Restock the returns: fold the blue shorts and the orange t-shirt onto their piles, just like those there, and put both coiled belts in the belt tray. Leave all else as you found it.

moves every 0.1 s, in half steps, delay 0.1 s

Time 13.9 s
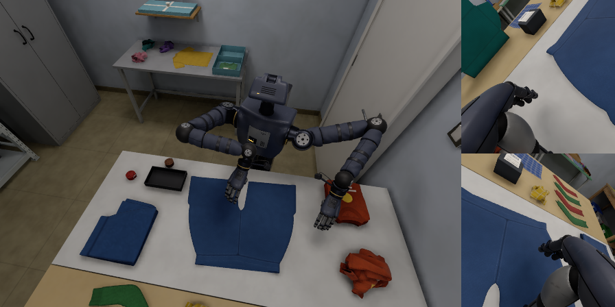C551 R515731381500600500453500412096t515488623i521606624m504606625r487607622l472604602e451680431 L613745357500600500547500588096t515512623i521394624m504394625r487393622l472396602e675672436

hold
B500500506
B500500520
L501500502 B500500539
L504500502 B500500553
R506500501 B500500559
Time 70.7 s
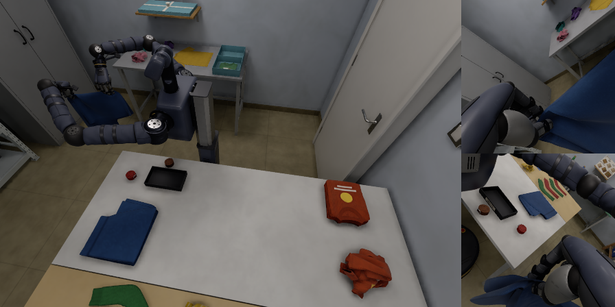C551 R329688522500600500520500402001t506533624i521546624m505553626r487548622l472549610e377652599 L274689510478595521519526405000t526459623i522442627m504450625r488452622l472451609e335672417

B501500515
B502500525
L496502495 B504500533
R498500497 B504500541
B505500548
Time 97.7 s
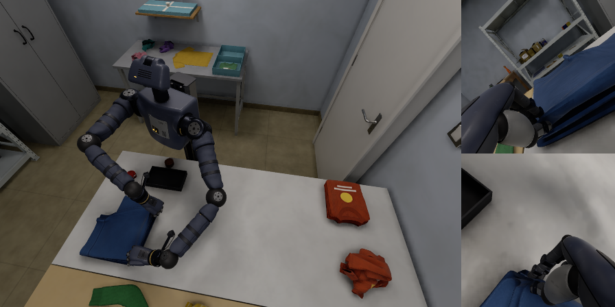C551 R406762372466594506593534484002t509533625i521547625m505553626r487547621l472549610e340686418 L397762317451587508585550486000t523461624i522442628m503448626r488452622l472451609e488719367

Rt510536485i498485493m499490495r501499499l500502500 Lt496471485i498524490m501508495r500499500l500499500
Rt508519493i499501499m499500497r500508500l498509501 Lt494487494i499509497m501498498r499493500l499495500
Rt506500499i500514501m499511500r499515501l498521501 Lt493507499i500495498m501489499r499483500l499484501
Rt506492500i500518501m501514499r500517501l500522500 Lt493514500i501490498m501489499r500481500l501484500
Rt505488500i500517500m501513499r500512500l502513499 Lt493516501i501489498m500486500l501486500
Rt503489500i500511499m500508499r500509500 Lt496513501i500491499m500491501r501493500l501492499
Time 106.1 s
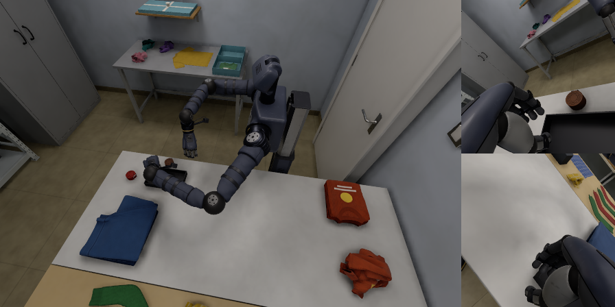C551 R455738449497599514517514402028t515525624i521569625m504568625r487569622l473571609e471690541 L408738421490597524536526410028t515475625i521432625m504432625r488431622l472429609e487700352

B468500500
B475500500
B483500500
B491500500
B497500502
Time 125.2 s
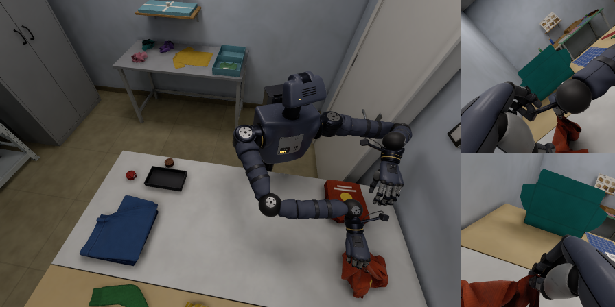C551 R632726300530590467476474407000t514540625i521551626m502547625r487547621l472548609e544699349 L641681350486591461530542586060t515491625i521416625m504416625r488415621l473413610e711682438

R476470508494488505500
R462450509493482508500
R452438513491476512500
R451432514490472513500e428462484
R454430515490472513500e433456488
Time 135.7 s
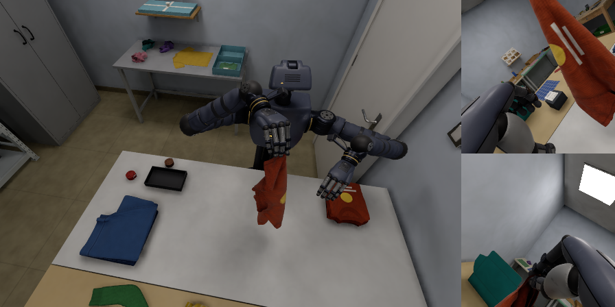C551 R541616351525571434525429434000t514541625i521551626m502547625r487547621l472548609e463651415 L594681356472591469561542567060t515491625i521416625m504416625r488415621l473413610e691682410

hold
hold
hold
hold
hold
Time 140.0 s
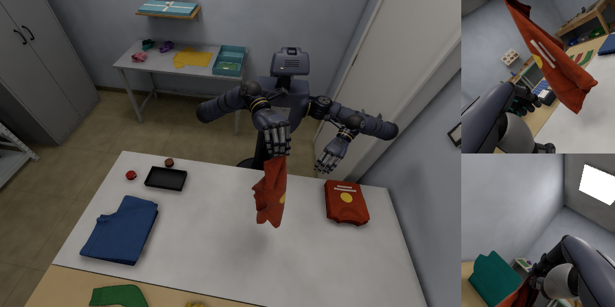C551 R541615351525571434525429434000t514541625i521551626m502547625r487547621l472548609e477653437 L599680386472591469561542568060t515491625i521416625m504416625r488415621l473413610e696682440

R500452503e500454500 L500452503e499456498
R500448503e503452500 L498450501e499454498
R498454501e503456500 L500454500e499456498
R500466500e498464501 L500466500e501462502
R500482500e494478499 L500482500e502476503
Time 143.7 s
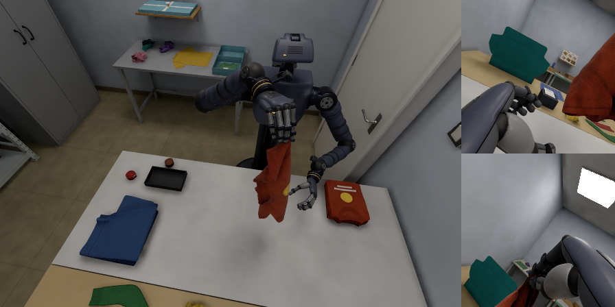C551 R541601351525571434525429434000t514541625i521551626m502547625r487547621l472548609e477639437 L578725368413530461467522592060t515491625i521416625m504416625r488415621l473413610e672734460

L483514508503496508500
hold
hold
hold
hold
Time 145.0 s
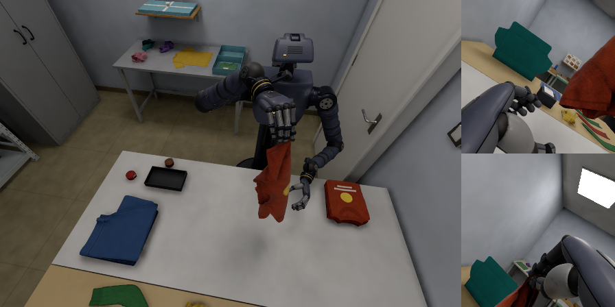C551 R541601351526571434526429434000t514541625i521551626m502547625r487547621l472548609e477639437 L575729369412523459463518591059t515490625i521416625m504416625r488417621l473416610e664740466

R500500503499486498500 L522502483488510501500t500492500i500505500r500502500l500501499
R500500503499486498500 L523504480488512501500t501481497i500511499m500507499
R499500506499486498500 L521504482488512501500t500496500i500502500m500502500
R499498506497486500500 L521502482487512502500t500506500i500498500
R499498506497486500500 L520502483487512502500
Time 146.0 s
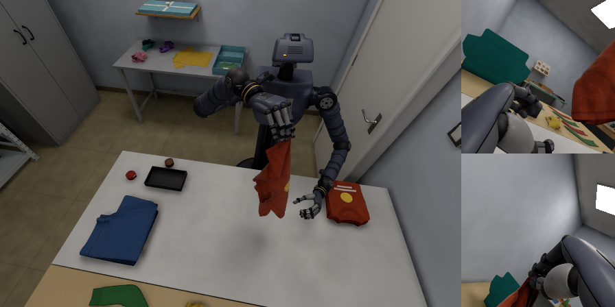C551 R541601354543568441540427445000t514541625i521551626m502547625r487547621l472548609e475645435 L585730360404514476483538591050t515486624i521421625m504421625r488420621l473419609e670735460

R499498506499484498500 L506500485488512501500
R501500504499484498500 L504500485488512501500e484502482
R500500503497486500500 L502500486487512500500e481504482
R499500506497486500500 L499502488487512500500e484500479
R499500506499486498500 L497498490487512502500e485498476
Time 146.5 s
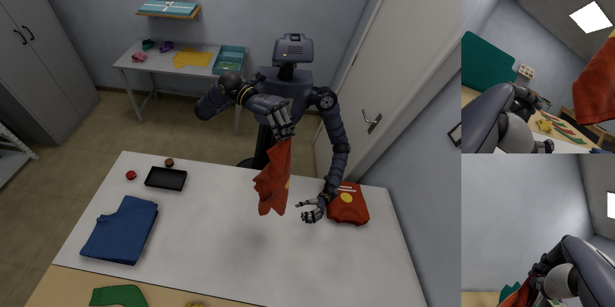C551 R541601355552567446546425452000t514541625i521551626m502547625r487547621l472548609e476647434 L586730357402512486493549587050t515486624i521421625m504421625r488420621l473419609e667734455

R499500506499486498500 L496498488488512501500
R499500506499486498500 L495498486488510501500
R501500504499486498500 L492496486488512501500
R501500504499486498500 L492496486488512501500
R499498506499486498500 L494494485487512500500
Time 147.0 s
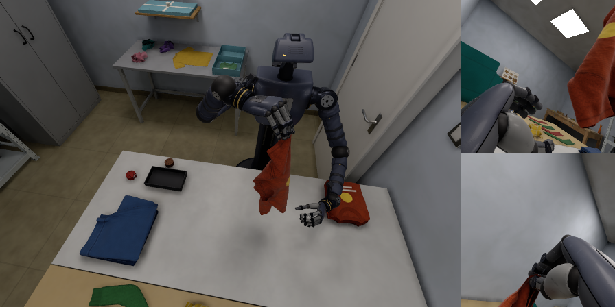C551 R542601356560565453551424460000t514541625i521551626m502547625r487547621l472548609e478649432 L584729354400509496502558581050t515486624i521421625m504421625r488420621l473419609e663733447

R498498504500486497500 L492492486488512501500
R501500504500484497500 L491490482488512501500
R501500504499484498500 L491490482487512500500
R499500506499486498500 L488490481487512500500
R499500506499486498500 L488490481488512501500
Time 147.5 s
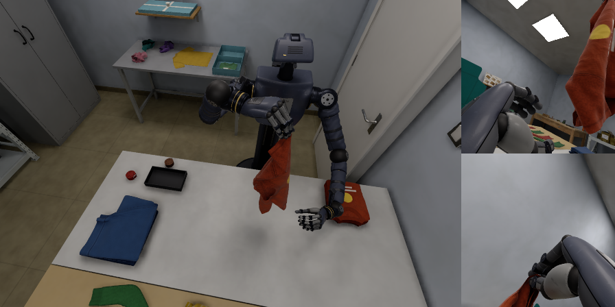C551 R542601358567564461555423468000t514541625i521551626m502547625r487547621l472548609e481649430 L582727349401508506510568573050t515486624i521421625m504421625r488420621l473419609e656730437

R501500504499486498500 L488488481488512501500
R499500506499486498500 L488486481488512501500
R499500506499486498500 L487486480487512502500
R501500504499486498500 L487488480488510501500
R501500504499488498500 L488490484490508500500
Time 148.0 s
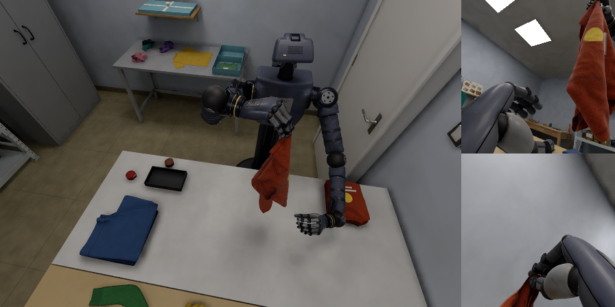C551 R542601359572562470557422476000t514541624i521551626m502547625r487547621l472548609e485649429 L579724344402508516516576563050t515486624i521421625m504421625r488420621l473419609e645723425

R501498504499492498500 L492492489493506500500
R500498503500496500500 L496494495497504500500
L499498498499502498500
R501498502
hold
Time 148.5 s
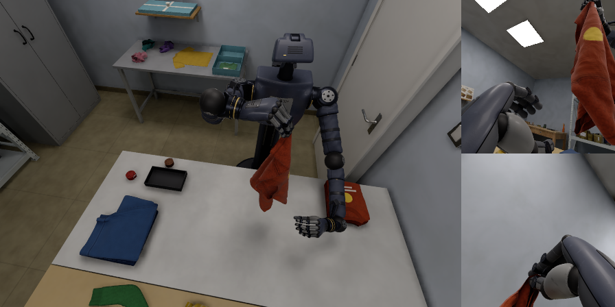C551 R542601360574562474558421479000t514541624i521551626m502547625r487547621l472548609e487647429 L577722342402509520519578559050t515486624i521421625m504421625r488420621l473419609e638716418

hold
hold
hold
L501498502
hold
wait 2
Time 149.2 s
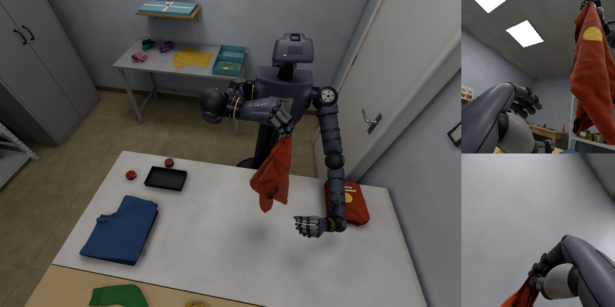C551 R542601360574562474558421479000t514541624i521551626m502547625r487547621l472548609e487647429 L577722342402509520519578559050t515486624i521421625m504421625r488420621l473419609e639716418

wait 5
L491498504503500500500
L480494510504502502500
L469490516506502501500
L462488519510502500500
L457488520510502500500
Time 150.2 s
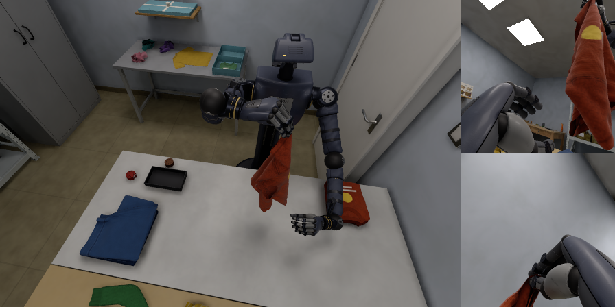C551 R542601360574562474558421479000t514541624i521551626m502547625r487547621l472548609e487647429 L572721345403508522520576562050t515486624i521421625m504421625r488420621l473419609e640719420

L457490520510504500500
L456494518510504500500
L455496516510502500500
L453496518507502500500
L456498518
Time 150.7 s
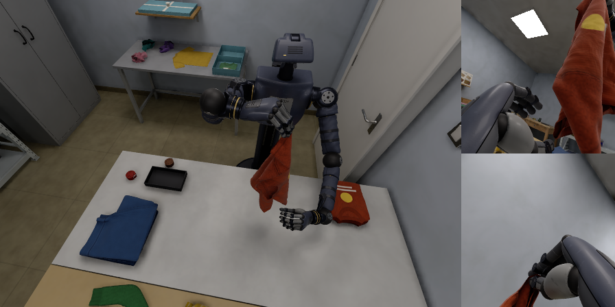C551 R542601360574562474558421479000t514541624i521551626m502547625r487547621l472548609e487647429 L560719350403506525522570568050t515486624i521421625m504421625r488420621l473419609e640723424

L456500515
L454502512
L451502512
L454504512
L463504510
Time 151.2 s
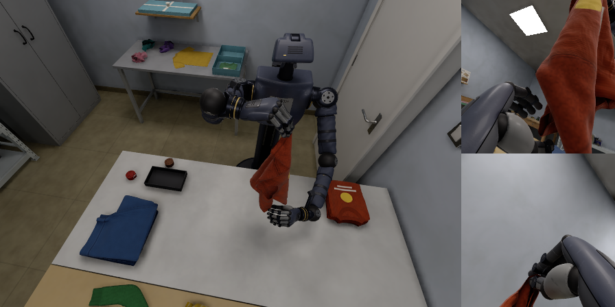C551 R542601360574562474558421479000t514541624i521551626m502547625r487547621l472548609e487647429 L547719354404506526522569568050t515486624i521421625m504421625r488420621l473419609e635725425

L474502505
L487500502
hold
hold
hold
hold
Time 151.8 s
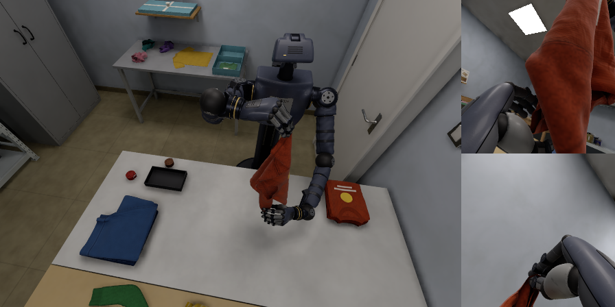C551 R542601360574562474558421479000t514541624i521551626m502547625r487547621l472548609e487647429 L543720355403506526522570568050t515486624i521421625m504421625r488420621l473419609e631726425

hold
Lt500495500i500505500m500505500r500505500l500506500
hold
Lt500495500i500505500m500505500r500505500l500506500
Lt500496500i500505500m500505500r500504500l500506500
Lt500496500i500505500m500505500r500504500l500506500
Lt500496500i500505500m500505500r500504500l500505500
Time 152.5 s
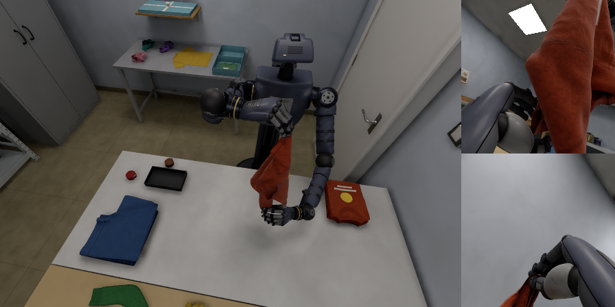C551 R542601360574562474558421479000t514541624i521551626m502547625r487547621l472548609e487647429 L543720355403506526522569568037t515480624i521427625m504427625r488427621l473427609e631726425

Lt500496500i500505500m500505500r500504500l500505500
Lt500496500i500505500m500505500r500504500l500505500
Lt500496500i500505500m500505500r500504500l500505500
Lt500495500i500505500m500505500r500504500l500504500
Lt500495500i500505500m500505500r500504500l500504500
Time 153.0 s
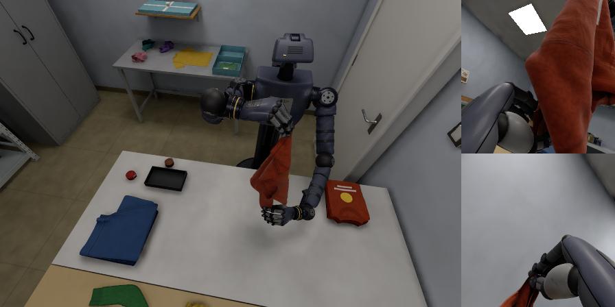C551 R542601360574562474558421479000t514541624i521551626m502547625r487547621l472548609e487647429 L543720355403506526522569568024t515474624i521435625m504435625r488433621l473435609e631726425

Lt500495500i500505500m500505500r500504500l500504500
Lt500495500i500505500m500505500r500504500l500504500
Lt500495500i500505500m500505500r500504500l500504500
Lt499495500i500505500m500505500r500504500l500504500
Lt499495500i500505500m500506500r500504500l500504500
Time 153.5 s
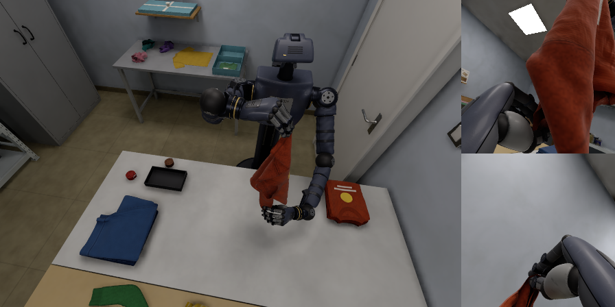C551 R542601360574562474558421479000t514541624i521551626m502547625r487547621l472548609e487647429 L543720355403506526522569568009t516467625i521443626m504443626r488439621l472441609e631726425

Lt500495500i500506500m500506500r500504500l500504500
Lt500495500i500506500m500506500r500504500l500504500
Lt500495500i500506499m500506500r500504500l500504500
Lt500493499i500506498r500504500l500505500
Li500503499m500503499r500506500l500505500
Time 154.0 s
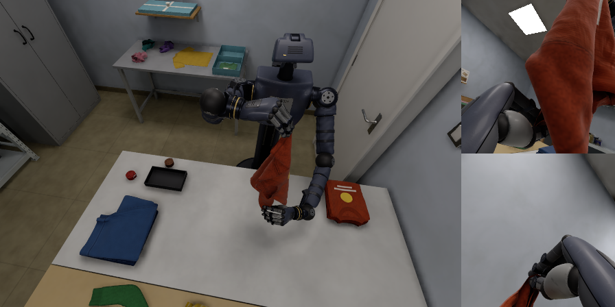C551 R542601360574562474558421479000t514541624i521551626m502547625r487547621l472548609e487647429 L543720355403506526522569568000t515464626i521448626m504449627r488445621l472447609e631726425

Lt502482494i499509497m500506496r500508500
Lt503470487i498516493m501510494
Lt505462481i497522490m501512493
Lr500501500
hold
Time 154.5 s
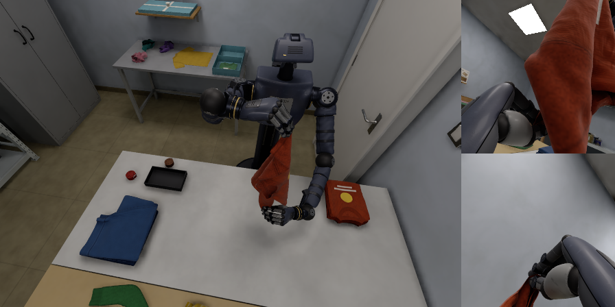C551 R542601360574562474558421479000t514541624i521551626m502547625r487547621l472548609e487647429 L543720355403506526522569568000t514462625i519449626m504449627r488453621l472451609e631726425

Lt505462481m502513493
hold
hold
hold
hold
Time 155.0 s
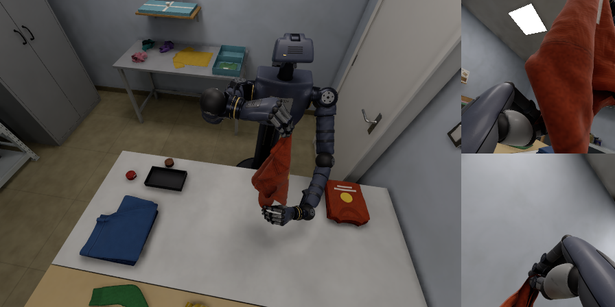C551 R542601360574562474558421479000t514541624i521551626m502547625r487547621l472548609e487647429 L543720355403506526522569568000t515462625i521449626m503452625r488453622l472451609e631726425

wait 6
R485504504500502500500 L500500500500498500500
R468510507501504502500 L503498500500498497500
R450518510501506502500e457516512 L504498499499496496500
R440524513501506502500 L504498499498496494500
R435528516502506503500 L507498500500494493500
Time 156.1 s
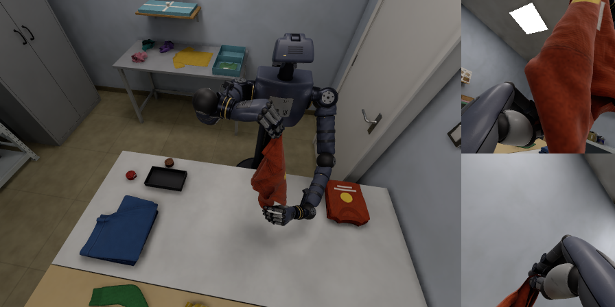C551 R534604361573563471558422477000t514541624i521551626m502547625r487547621l472548609e481650430 L543720354403508523522569569000t515462625i521449626m503452625r488453622l472451609e633726426

R436530515502508503500 L513496498500494493500
R440532513502508503500 L518496497498496494500
R440532513502506503500 L518494497498496494500
R438534514502506503500 L519494496500494493500
R440538513504508505500 L522494496500494493500
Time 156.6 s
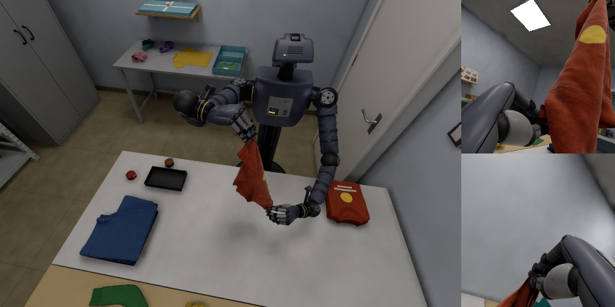C551 R517613365569565468558424471000t514541624i521551626m502547625r487547621l472548609e469658436 L547719353403515518523568569000t515462625i521449626m503452625r488453622l472451609e639726426

R442538513504508505500 L525494496497496492500
R444538515502508503500e458524534 L525492496497494492500
R444542515502508503500e459528536 L526488495497490490500
R444544515502508503500 L530482497498488484500
R447544512504508505500 L536470498497488480500e562474503
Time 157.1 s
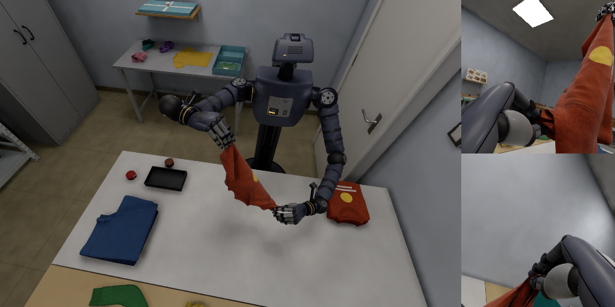C551 R501624368564568464558427464000t514541624i521551626m502547625r487547621l472548609e458666444 L554717352403524511525568569000t515461625i521449626m503452625r488453622l472451609e648724427

R450544513504508505500 L543460498497486480500e570462500
R452544513502508503500 L547452500496484481500
R454546512502508503500 L548446501494484479500t504463481
R457546512504510505500 L544440502496486478500
R463544510504508505500 L540438503497486480500
